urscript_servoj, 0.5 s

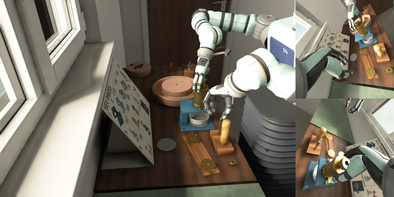R joints 101 45 -73 115 92 -70 62, 451 45 187, 0 -1 -100, 57 82 -1, 64, tips 12 1 105, 18 78 105, 3 77 105. L joints 41 90 -7 107 139 -89 3, 467 331 252, 0 0 -100, -58 82 0, 25, tips 13 -20 104, 18 -58 105, 3 -58 105. Torso joints 184. Base. Camera 668 903 661, 0 -86 -52, -100 3 -5
servoj([1.7661, 0.7918, -1.2751, 2.0040, 1.6096, -1.2283, 1.0877]) # right
rq_move(52) # right
set_thumb([0.012, 0.001, 0.105]) # right
set_index([0.018, 0.078, 0.105]) # right
set_middle([0.003, 0.077, 0.105]) # right
servoj([0.7157, 1.5702, -0.1246, 1.8685, 2.4243, -1.5571, 0.0450]) # left
rq_move(176) # left
set_thumb([0.013, -0.020, 0.104]) # left
set_index([0.018, -0.058, 0.105]) # left
set_middle([0.003, -0.058, 0.105]) # left
set_torso([0.184])
set_base([0.000, 0.000, 0.0000])

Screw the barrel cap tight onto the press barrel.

servoj([1.6173, 0.6501, -1.0704, 1.6057, 2.3680, -1.4684, -0.2995]) # right
rq_move(55) # right
set_thumb([0.012, 0.002, 0.105]) # right
set_index([0.018, 0.076, 0.105]) # right
set_middle([0.003, 0.076, 0.105]) # right
servoj([0.7166, 1.5730, -0.1231, 1.8683, 2.4277, -1.5588, 0.0454]) # left
set_thumb([0.013, -0.021, 0.104]) # left
set_index([0.019, -0.058, 0.105]) # left
set_base([0.000, 0.000, 0.0003])
